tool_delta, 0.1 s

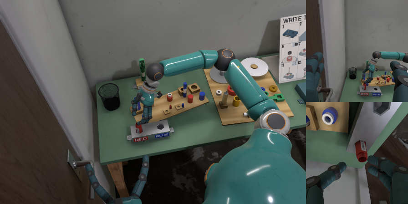R -122 942 701, -37 88 -29, 56 -3 -83, 41, tips 0 -30 145, 12 28 146, -12 29 147. L -129 640 320, -18 -11 98, 98 3 19, 126, tips 0 75 145, 12 -74 147, -12 -74 147. Base. Camera 1068, -5 77 64, 100 6 0

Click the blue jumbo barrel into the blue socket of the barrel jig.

R510476490508500515503t500499501i500502501m500501500 L500500500
